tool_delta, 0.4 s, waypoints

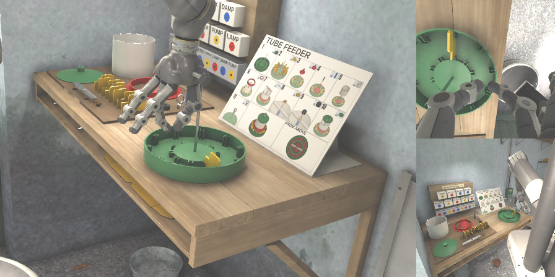R -39 465 1151, -8 100 -4, -83 -9 -55, 7, tips 0 -16 176, 30 116 164, 0 14 178, -30 116 164. Camera 1433, 4 40 92, 100 -10 0

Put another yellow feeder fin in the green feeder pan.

R355512491497506444501t500500500i500508494m500500500r500508493
